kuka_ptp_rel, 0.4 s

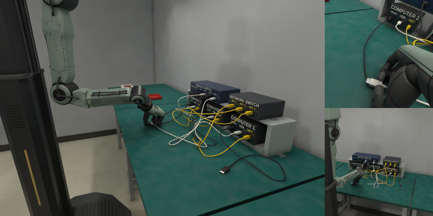R joints 20 -12 106 36 -75 -35, 445 25 805, -10 31 -95, 95 30 0, 3, tips 21 40 129, 25 70 131, 8 55 75, -13 52 67. Torso joints 720. Base. Camera 216 -923 1211, 28 91 -30, 95 -30 -2

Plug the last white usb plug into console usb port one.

PTP_REL {A1 -0.01, A2 0.00, A3 -0.43, A4 0.06, A5 0.34, A6 -0.25}
GRIP(0.4)
